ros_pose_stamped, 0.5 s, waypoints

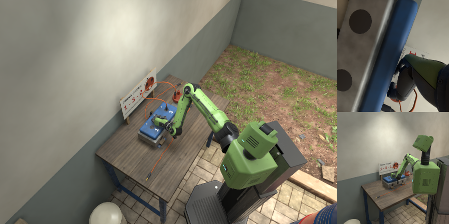R 331 -592 135, -23 -92 -33, 97 -25 0, 13, tips 16 28 107, 17 70 108, 7 43 70, -10 40 62. Base. Camera 551 335 1389, -18 -59 -78, -96 28 1
pose: {position: {x: 0.3308, y: -0.5920, z: 0.1353}, orientation: {x: 0.643, y: 0.499, z: -0.458, w: 0.357}}
gripper: {position: 0.0132}
thumb: {thumb_x: 0.0159, thumb_y: 0.0282, thumb_z: 0.1066}
index: {index_x: 0.0169, index_y: 0.0698, index_z: 0.1077}
middle: {middle_x: 0.0066, middle_y: 0.0431, middle_z: 0.0703}
ring: {ring_x: -0.0099, ring_y: 0.0401, ring_z: 0.0623}
base: {forward: 0.0000, left: 0.0000, turn_left: 0.000}

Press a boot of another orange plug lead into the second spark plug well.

pose: {position: {x: 0.3320, y: -0.6061, z: 0.1567}, orientation: {x: 0.664, y: 0.471, z: -0.474, w: 0.336}}
gripper: {position: 0.0130}
thumb: {thumb_x: 0.0173, thumb_y: 0.0278, thumb_z: 0.1062}
index: {index_x: 0.0171, index_y: 0.0672, index_z: 0.1077}
middle: {middle_x: 0.0066, middle_y: 0.0431, middle_z: 0.0742}
ring: {ring_x: -0.0100, ring_y: 0.0406, ring_z: 0.0658}
